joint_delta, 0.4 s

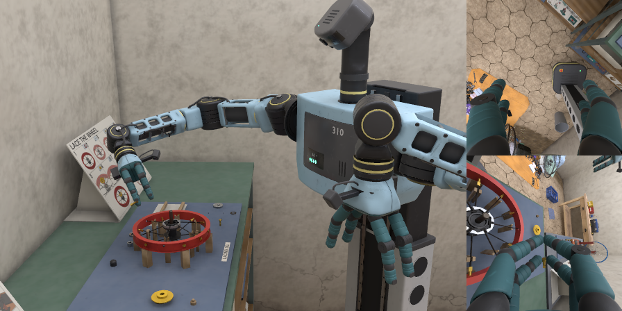R joints 67 75 -73 78 -34 83 106, 471 -321 199, 2 86 -50, 36 46 81, 0, tips 19 -8 131, 19 6 131, -19 11 131, -19 -11 131. L joints 102 88 -75 127 -72 111 -48, 332 340 293, 0 0 -100, 0 -100 0, 112, tips 19 66 131, 19 -66 131, -19 -66 131, -19 66 131. Torso joints 714. Base. Camera 867 844 683, -48 -83 -30, -86 51 -2

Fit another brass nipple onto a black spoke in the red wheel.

R521476541434351606054500t500501499i500498499m500496499r500504498 B500500500
